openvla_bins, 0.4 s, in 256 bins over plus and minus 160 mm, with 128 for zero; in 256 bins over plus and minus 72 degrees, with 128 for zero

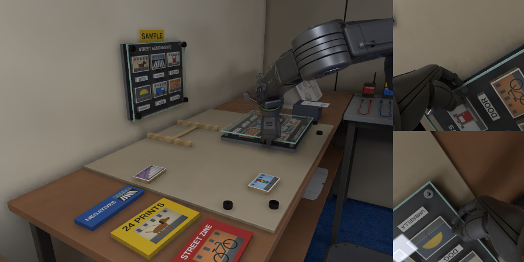R 335 -81 1282, -25 82 -51, 27 56 78, 0, tips 12 36 103, 20 50 104, 5 48 105, -9 36 47, -18 35 43. L 250 19 992, 32 33 89, 17 -94 29, 0, tips 13 -34 104, 24 -47 104, 6 -46 105, -9 -36 47, -18 -35 42. Base. Camera 394, -2 -95 -32

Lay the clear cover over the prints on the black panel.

128 129 128 128 128 128 0 128 128 128 128 128 128 128 128 128 128 128 128 128 128 128 128 129 128 128 128 128 0 129 128 128 128 127 129 128 128 128 128 128 128 128 128 128 128 128 128
